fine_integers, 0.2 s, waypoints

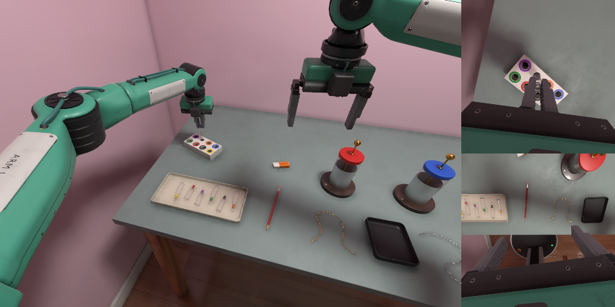R 542 -147 326, 0 0 -100, 0 -100 0, 110. L 839 186 104, 19 -1 -98, 0 -100 1, 9. Camera 141 7 573, 75 7 -66, 9 -100 0
54183,-14700,32622,31411,-3,-34,11000,83911,18553,10410,31200,11,2926,853

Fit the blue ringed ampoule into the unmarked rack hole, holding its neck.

54188,-14713,32616,31409,-6,-22,11000,83867,18498,9783,31201,17,2929,780
